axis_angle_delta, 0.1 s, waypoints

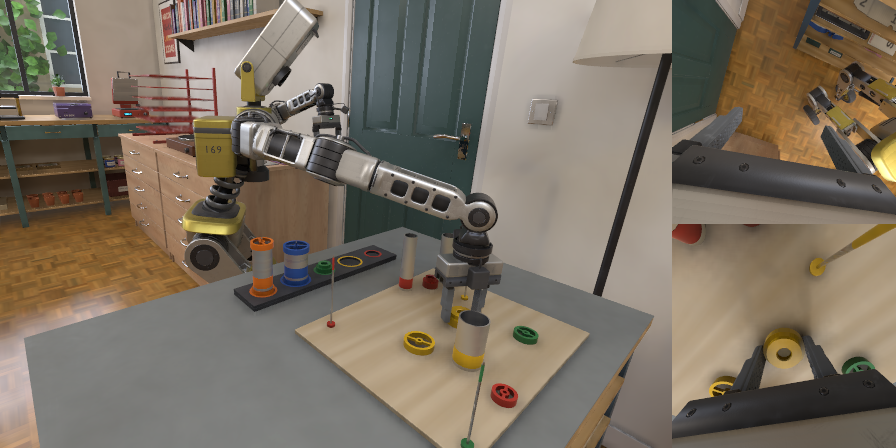R 478 -591 28, 0 0 -100, 100 7 0, 52. L 299 295 226, 11 -13 -98, -74 -68 0, 110. Base. Camera 145 -1204 427, 12 94 -32, 99 -11 4

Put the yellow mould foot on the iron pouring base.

right position: 0.0 0.0 5.0; gripper: 4.2
left position: 0.1 0.1 0.0; rotation: -0.33 -0.74 -0.58 0.4
base: 0.0 0.0 0.0
